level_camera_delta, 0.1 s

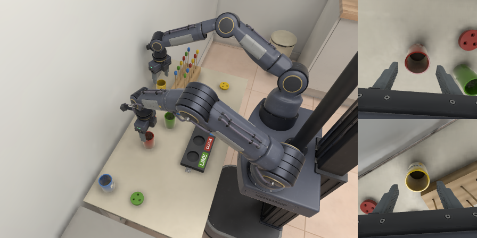R -76 911 943, 0 100 0, 71 0 71, 70. L -121 915 604, 0 100 0, 35 0 94, 70. Base. Camera 1023, 2 80 60, 100 -2 0

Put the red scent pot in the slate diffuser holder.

R500509500500501500500 L500505500500500500500 B500500500
